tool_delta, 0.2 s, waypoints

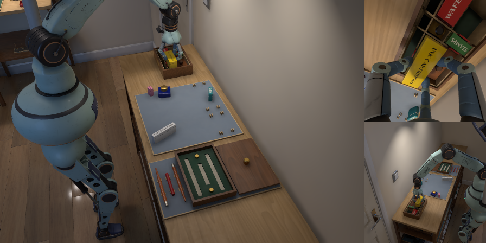R -77 868 1441, -1 100 2, 96 0 29, 49, tips 0 -35 147, 27 17 146, -26 16 146. Base. Camera 952, -2 67 74, 100 3 0

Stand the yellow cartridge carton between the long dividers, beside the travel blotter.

R498499508500500500485t500505499i501497500m499497500 B500499500
